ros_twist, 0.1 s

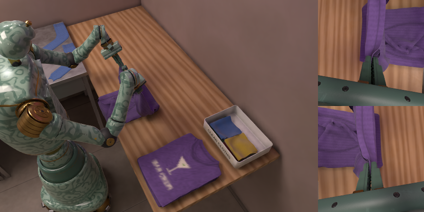R 530 -98 1027, 28 42 -87, 91 17 37, 4. L 525 134 1027, 29 -41 -87, -92 14 -37, 3. Base. Camera 248 -984 1984, 26 59 -77, 89 -45 -3

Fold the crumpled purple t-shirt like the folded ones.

right_twist: {linear: {x: 0.103, y: -0.001, z: 0.074}, angular: {x: -0.01, y: -0.04, z: 0.01}}
right_gripper: {position: 0.000}
left_twist: {linear: {x: 0.104, y: 0.001, z: 0.074}, angular: {x: 0.00, y: 0.00, z: 0.00}}
left_gripper: {position: 0.002}
cmd_vel: {linear: {x: 0.000, y: 0.000}, angular: {z: 0.00}}
